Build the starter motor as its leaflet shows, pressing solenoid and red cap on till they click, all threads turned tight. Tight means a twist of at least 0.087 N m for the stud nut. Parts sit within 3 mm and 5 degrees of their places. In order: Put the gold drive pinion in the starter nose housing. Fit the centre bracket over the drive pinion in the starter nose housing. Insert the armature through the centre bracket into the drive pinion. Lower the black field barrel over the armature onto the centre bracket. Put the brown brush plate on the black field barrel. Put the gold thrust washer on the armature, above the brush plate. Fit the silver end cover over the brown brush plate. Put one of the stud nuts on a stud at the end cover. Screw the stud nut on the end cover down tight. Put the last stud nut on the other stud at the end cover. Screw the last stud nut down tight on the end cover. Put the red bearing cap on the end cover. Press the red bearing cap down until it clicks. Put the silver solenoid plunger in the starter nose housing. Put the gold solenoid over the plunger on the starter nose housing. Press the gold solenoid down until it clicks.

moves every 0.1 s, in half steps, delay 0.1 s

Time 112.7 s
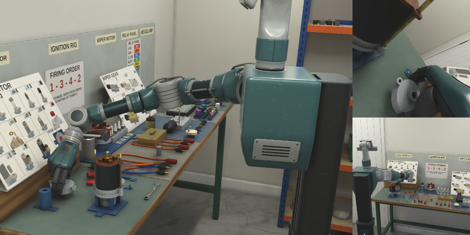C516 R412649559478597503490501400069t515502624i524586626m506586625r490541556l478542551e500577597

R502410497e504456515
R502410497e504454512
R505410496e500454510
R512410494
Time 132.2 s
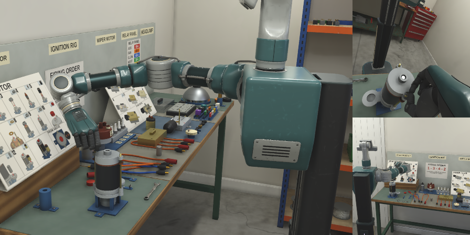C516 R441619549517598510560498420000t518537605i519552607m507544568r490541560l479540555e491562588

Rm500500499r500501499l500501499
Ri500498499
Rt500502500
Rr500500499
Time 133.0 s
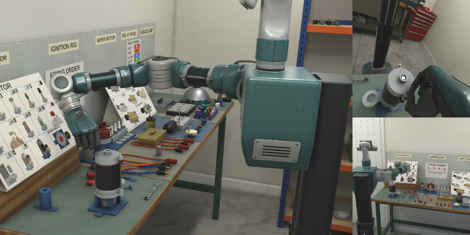C516 R441619549517598510560498420000t517538605i519550607m507544567r490542559l478541554e491562588

R499484497t501503499r500500499l500500499
R499486497i501497499m500500498
Rt501504498i501496498r500501498l500501498
Rm500501498
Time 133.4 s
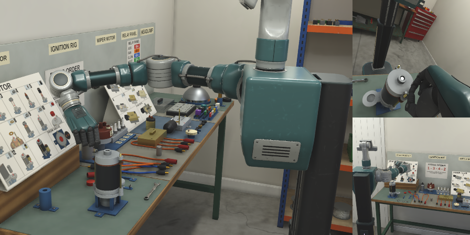C516 R440616549517598510560498420000t518539606i520550607m507544565r490542558l478541553e491561587

Rr500501498
Rt500504499i500497499m500501498
R504498498501504503500t500502499i500499499m500500499
R503500499501514503500t500498500i499504500m500499503r500499502l500500501
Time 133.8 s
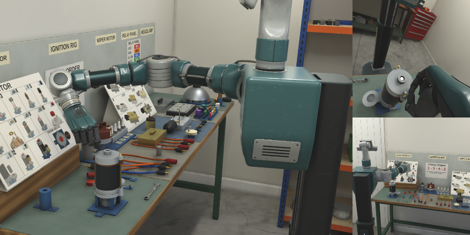C516 R440616549517598510559498419000t517539606i520550607m507545563r490543556l478542551e491561588

R503500499499526504500t500492502i498513501m499498507r500498506l501498505
R504502501498540506500t500489502i498515501m499501508r500498505
R504500501497550508500m499500508r500499507l500499503e544498552
R504500501498556511500t500496499r500499505l500500502
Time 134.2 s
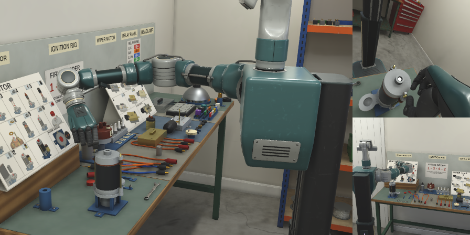C516 R440617549514599505536500407011t517529608i518564608m506545572r490541562l478540556e498561596

R504500501498558511500m500499503r500499503
R506502499500558510500r500500501l500500502
R506502499502556508500
R504502498502556508500e552490541
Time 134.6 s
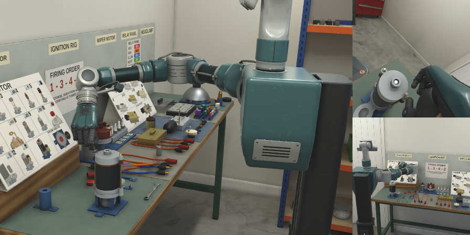C516 R441617549508600500495501400012t517528606i518566608m506544574r490540566l478540558e509561607

R503502499503556509500l501500501
R506502499503554509500l501499501
R506500499502548508500
R504500498501536506500
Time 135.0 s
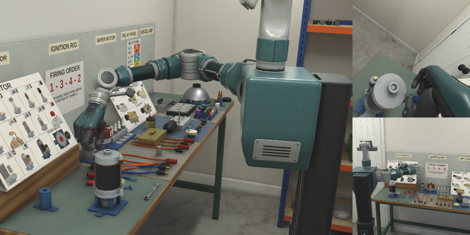C516 R441618550501600499458500409012t517528606i518566608m506544574r490540566l479539559e519558614

R502500497502524504500
R501500496502512501500
hold
hold
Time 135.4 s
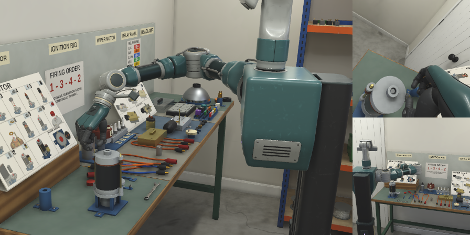C516 R441618550500600500448500415012t517528606i518566608m506544574r490540566l479539559e521557615

hold
hold
hold
R503500499
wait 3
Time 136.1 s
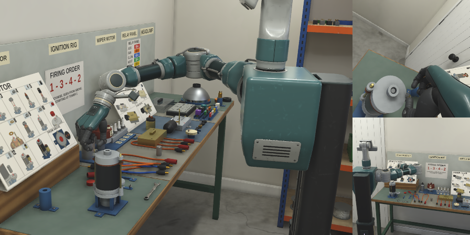C516 R441618550500600500448500415012t517528606i518566608m506544574r490540566l479539559e521557615

R502506497
R502512497
R502514497
R502512497
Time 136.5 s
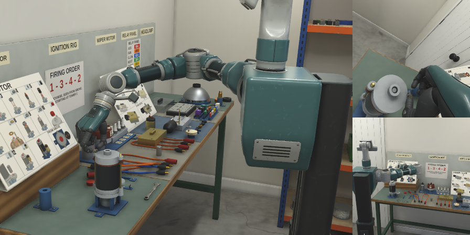C516 R441620550500600500448500415012t517528606i518566608m506544574r490540566l479539559e521558615

hold
R502502497
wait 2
Rt500505500i500494499
hold
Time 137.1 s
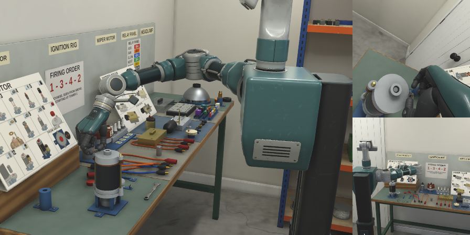C516 R441621550500600500448500415011t517528606i518566608m506544574r490540566l479539559e520558615

Ri501495500
Ri501495500
Rt500501500i501495500
Rt500502500i500495500
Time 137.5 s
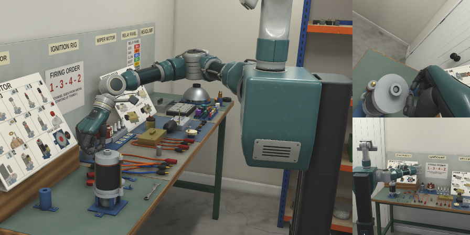C516 R441621550500600500448500415003t517533606i519559608m506544574r490540566l479539559e520558615

Rt500503500i500495500
Rt500500499i500499499
Rt501502498i501497497m500500497r500500497l500500498
hold
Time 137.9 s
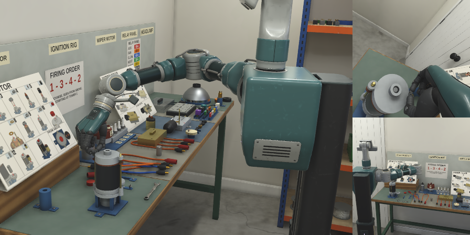C516 R441621550500600500448500415001t517533606i519556608m506544574r490540566l479539559e520558615

Rt500504499i500496499m500500497r500500497l501500497
Ri500497500m500500497r500500497
Rt500503499m500500497l501501498
Rm500500497r500500497l500500498
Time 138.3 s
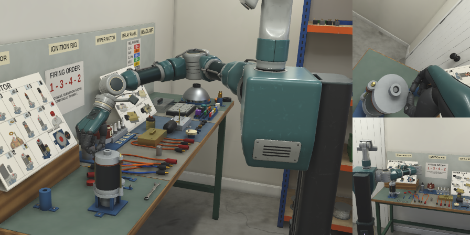C516 R441621550500600500448500415000t517534606i519555607m506544570r491540562l479539556e520558615

Rm500500497l500500498
R504500498
R506494495m500500497r499501498l500501499
R506494495
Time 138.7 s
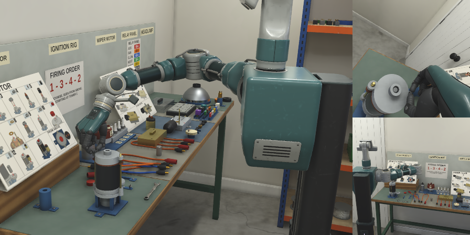C516 R441621550500600500448500415000t518535606i519555608m506544567r491540559l479539554e521558615

Rt501504498i501496498m500501498l500501499
R502496497e498494499
Rr500502499l500501499
R502498497
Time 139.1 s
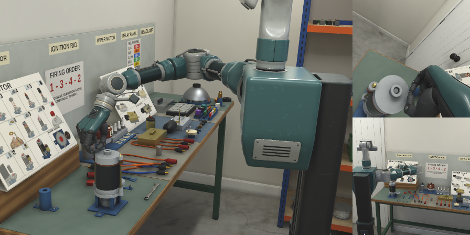C516 R442620549500600500448500415000t518535606i519555608m506545564r490541558l478541553e521557615

hold
R504498498498502499500
R503498499495508497500
R504498501489514495500
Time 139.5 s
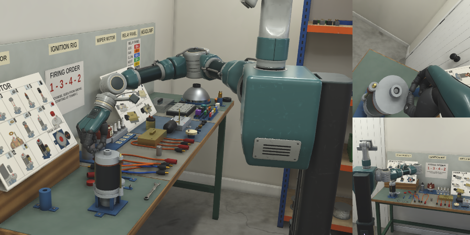C516 R442620549501600499447500415000t518535606i519555608m506545564r490542557l478541552e521557615

R506498502486518493500
R508500503482520490500
R508500503481522489500
R508500503481524489500
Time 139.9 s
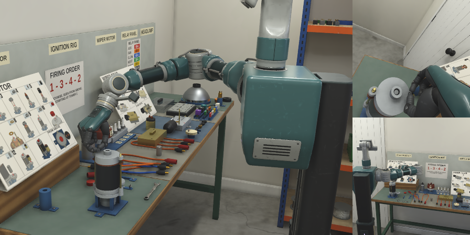C516 R443620550506599488436494423000t518535606i519555608m506545564r490542557l478541552e525559617

R508500503481524489500
R508500503481522489500
R508500503482522488500
R508500503484524489500
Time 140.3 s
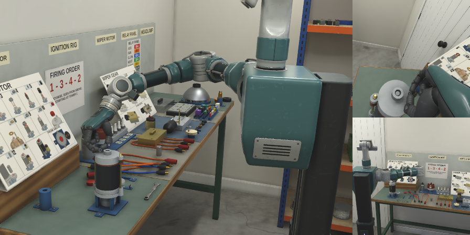C516 R444620550511595472423490436000t518535606i519555608m506545564r490543557l478541552e529561619

R508500503482524490500
R508500503481522489500
R508500503481522489500
R508502503481524489500
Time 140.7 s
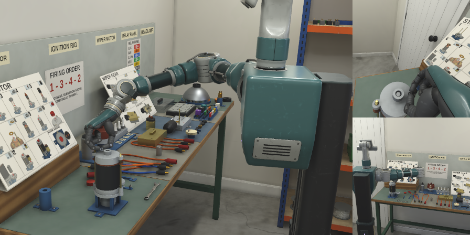C516 R446620551513590458413490451000t518535606i519555608m506545564r490543557l478541552e533562620

R511502502481524489500
R511502502481522489500
R509502504481522489500e520500506
R508504503482524488500
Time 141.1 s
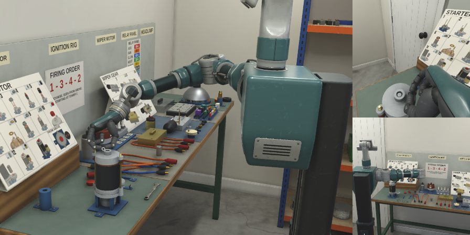C516 R447620551512582443406491468000t518535606i519555608m506545564r490543557l478541552e537563622

R511504502482524488500
R512504501484522489500
R510502500482520490500
R508500498486518493500
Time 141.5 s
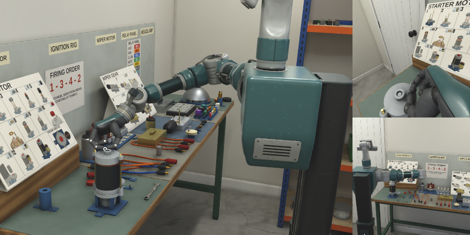C516 R449620552508573432401497486000t518535606i519555608m506545564r490543557l478541552e542563623

R506498499490514493500
R504498501493508495500
hold
Rt499504499
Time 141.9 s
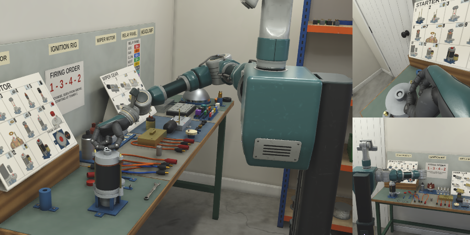C516 R449620552505567426400500494000t518535606i519555608m506545564r490543557l478541552e543564623

hold
hold
hold
hold
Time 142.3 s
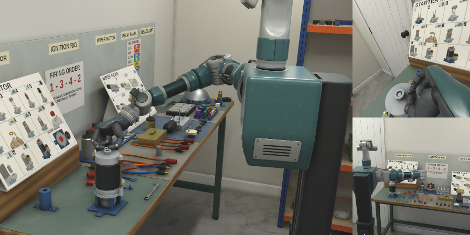C516 R449620552505567426400500494000t517535606i519555608m506545564r490543557l478541552e543564623

R502498494
hold
hold
hold
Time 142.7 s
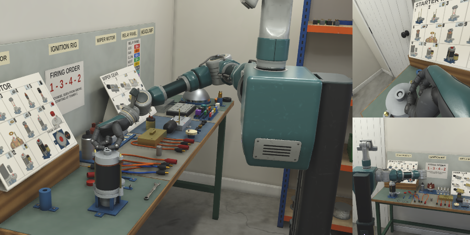C516 R449620552505567426400500494000t517535606i519555608m506545564r490543557l478541552e543564623

R502502497
R502504497
hold
hold
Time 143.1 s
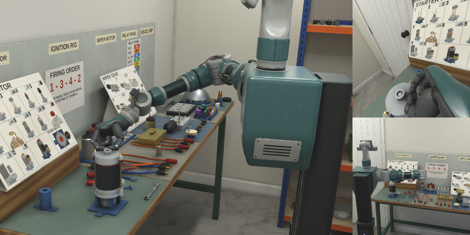C516 R449620552505567426400500494000t517535606i519555608m506545564r490543557l478541552e543564623

Rt500502499i500498499
R502502497t499500500i500499500
Rt500499500i500501500
Rt500498500i500502500
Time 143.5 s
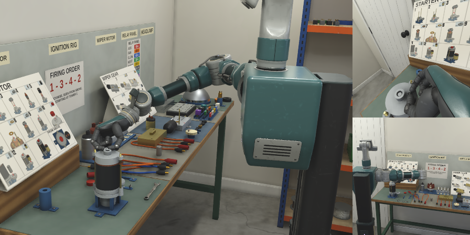C516 R449620552505567426400500494000t517535606i519555608m506545564r490543557l478541552e543564623

Rt500497500i500503499
Rt500496501i500503500
Rt499491502i499510500m500499504r500500502l500499502
Rt499491502i498510500m500499507l501497503
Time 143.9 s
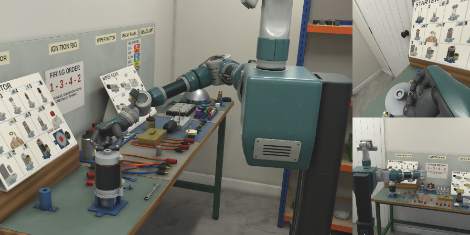C516 R449621552505567426400500494006t518531606i519560608m506544565r490542558l478541552e543564623

Rt499492501i498510500m500499507r500497504l501498504
Rm500500505r500498504l501498503
Rt499499499i500501500m500500504r500499506l500500505
Rt499504499i500496500m500500501r500500503l500501502
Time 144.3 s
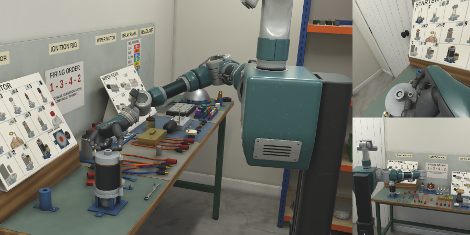C516 R449621552505567426400500494017t518524606i517568607m506544573r490540563l479538557e543564623

Rt500505499i501495499m500500497r500501499l500501499
Rr500500497l501501497
Rm500500497r500500497
R502496497502500501500t499502500i500498500m500500497r500500497l501501498
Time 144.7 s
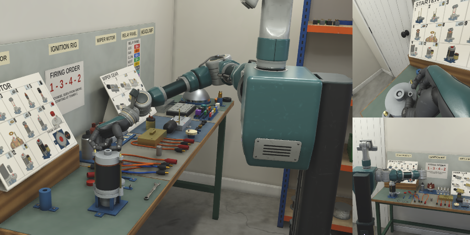C516 R449621552505567426400500494010t518529606i518564606m506544570r490541562l479540556e543564623

R501490496506496502500m500500497l500500498
R501486496514490505500t499502500m500500497r500501497l500500498
R499490494520484509500t500499501i500503502m500500506r500499506l500499505
R499494494525482510500m500500506
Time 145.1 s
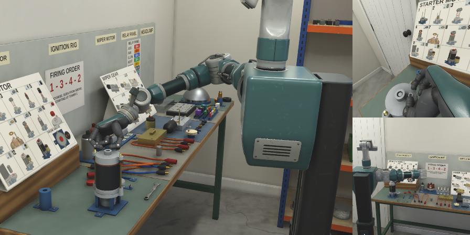C516 R449619552507573432401498487007t517531606i518563607m506543568r490541560l479540555e542562623

R501496496517488507500i499502501m500500506
hold
hold
R502498497506496502500
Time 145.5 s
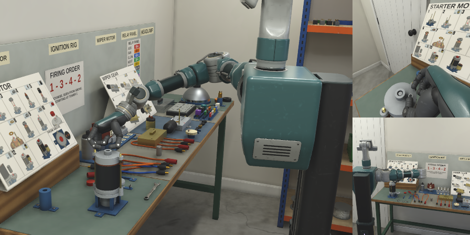C516 R449619552508578439402496482010t518529607i517565608m506543574r490540566l479539560e541561623

R501498496511492505500
R501498496517488507500
R501498496522484508500
R501496496525480510500
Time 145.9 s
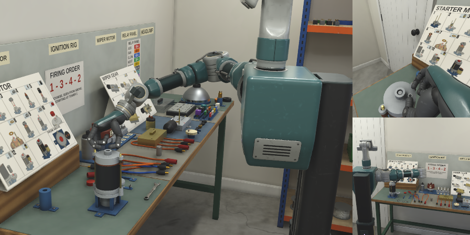C516 R449619552509585449404494473010t518529607i517565608m506543574r490540566l479539560e539560622

R501496496526478511500
R502498494528478509500
R502498494528480509500
R502498494526480511500
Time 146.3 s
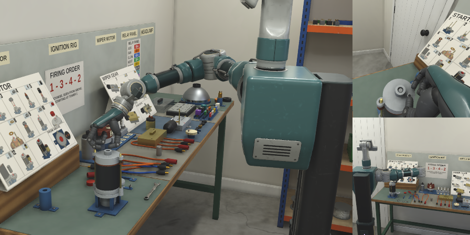C516 R448620553509594467410494457010t518529607i517565608m506543574r490540566l479539560e536558621

R502496494528478512500
R503498495529478510500
R503500495528480509500e483486493
R502498494523482509500
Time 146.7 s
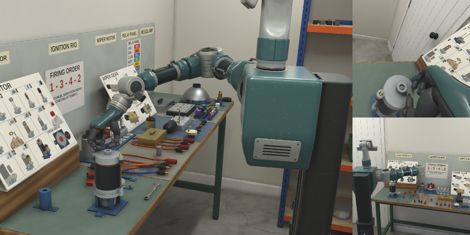C516 R448620553504599488418497443010t518529607i517565608m506543574r490540566l479539560e532556620

R503500495520484509500
R502502497515488506500
R502506497509494504500
hold
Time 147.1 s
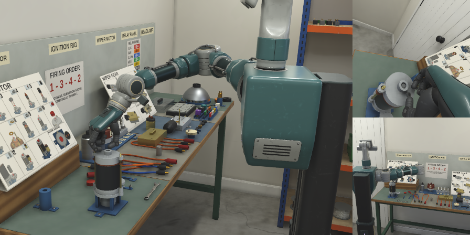C516 R448620553500600500423500436010t518529607i517565608m506543574r490540566l479539560e530555619

hold
R504498498500498500500
hold
hold
